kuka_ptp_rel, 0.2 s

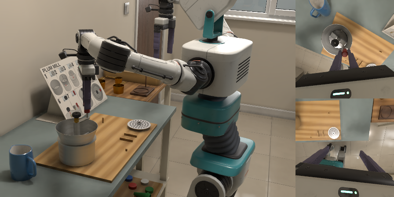R joints 134 38 -97 109 129 -98 72, 345 -140 356, 0 0 -100, 0 -100 0, 128. L joints 128 58 -121 104 -71 88 86, 436 316 222, 0 0 -100, 71 -71 0, 24. Torso joints 380. Base. Camera -384 1357 738, 44 -83 -34, -87 -49 5

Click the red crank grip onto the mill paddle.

L: PTP_REL {A1 -0.10, A2 -0.23, A3 0.07, A4 -0.04, A5 0.06, A6 -0.08, A7 0.17}
L: GRIP(1.0)
